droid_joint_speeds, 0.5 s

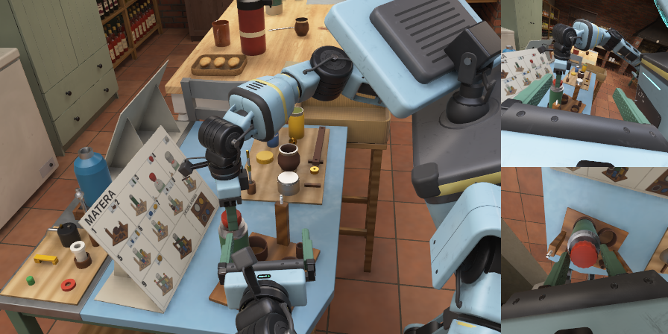R joints 132 -4 -110 60 -63 81 36, 553 51 219, 0 0 -100, 40 -92 0, 55. L joints 42 51 18 117 -49 74 -36, 406 280 384, 21 -98 -7, -98 -21 5, 110. Torso joints 430. Base. Camera 254 812 909, 25 -78 -57, -96 -25 -8

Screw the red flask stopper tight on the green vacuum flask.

[-0.12, 0.03, 0.22, -0.01, -0.22, 0.13, -2.03, 0.50, 0.00, 0.00, 0.00, 0.00, 0.00, 0.00, 0.00, 0.00, 0.000, 0.000, 0.000, 0.000]
